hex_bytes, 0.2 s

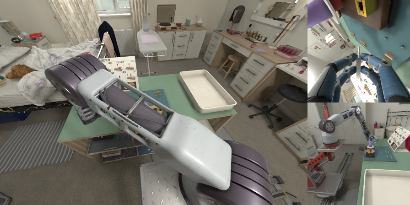R -216 558 502, 60 32 73, -59 79 14, 5, tips 18 -10 146, 18 11 147, -18 10 146, -18 -12 146. Base. Head -10 49. Camera 1456, 0 75 66, 100 0 0

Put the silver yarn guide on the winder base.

8497A27BF8C568C475FFF800800800800800800800800800800800800800800800800800
